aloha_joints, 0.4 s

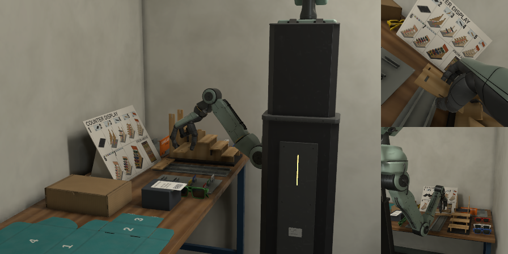R joints -73 20 119 10 -102 -11, 184 534 107, 0 0 -100, 1 100 0, 48, tips 19 22 148, 31 89 150, 8 89 150, -14 51 67. Torso joints 562. Base. Camera -1828 -140 656, 93 30 -21, 30 -95 -1
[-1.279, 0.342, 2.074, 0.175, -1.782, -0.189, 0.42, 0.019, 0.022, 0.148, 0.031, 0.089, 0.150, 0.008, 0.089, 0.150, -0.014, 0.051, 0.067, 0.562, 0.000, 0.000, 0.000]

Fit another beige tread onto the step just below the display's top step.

[-1.136, 0.481, 2.087, 0.273, -1.955, -0.242, 0.29, 0.022, 0.047, 0.143, 0.030, 0.076, 0.148, 0.008, 0.076, 0.147, -0.013, 0.051, 0.067, 0.562, 0.000, 0.000, 0.000]
